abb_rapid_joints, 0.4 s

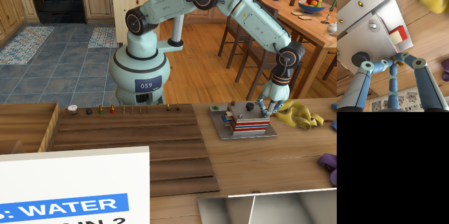R joints -30 50 62 -4 61 15, 542 323 114, -1 1 -100, 96 28 -1, 9, tips 0 -10 145, 21 1 147, -5 4 142. Torso joints 278. Base. Camera 1040 -329 681, -70 32 -63, 38 92 5
MoveAbsJ [-30.0,49.9,62.4,-3.7,61.3,15.1], vmax, fine, tool0;
g_MoveTo 8.6;
Set_thumb [0.0,-9.6,144.9];
Set_index [21.2,1.3,147.5];
Set_middle [-4.6,4.2,142.1];
Set_torso [278.5];
Set_base [0.0,0.0,0.0];

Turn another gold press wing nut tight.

MoveAbsJ [-30.9,50.1,61.9,-4.3,61.6,4.3], vmax, fine, tool0;
g_MoveTo 0.4;
Set_thumb [0.0,-6.5,143.8];
Set_index [14.8,-0.2,145.0];
Set_middle [-3.0,3.1,141.6];
Set_base [0.1,0.2,0.0];
